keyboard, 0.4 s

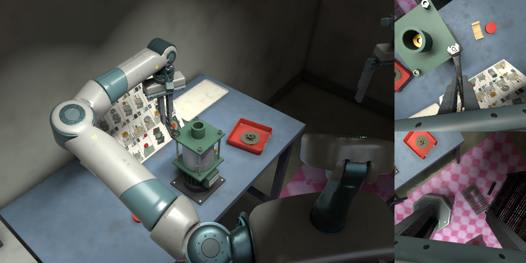R 548 669 854, 0 100 1, 99 0 14, 128. L -105 821 919, -1 100 0, -90 0 -43, 13. Base. Camera 1088, 0 69 72, 100 0 0

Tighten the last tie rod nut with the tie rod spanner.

L> a7 w5 q1 x12
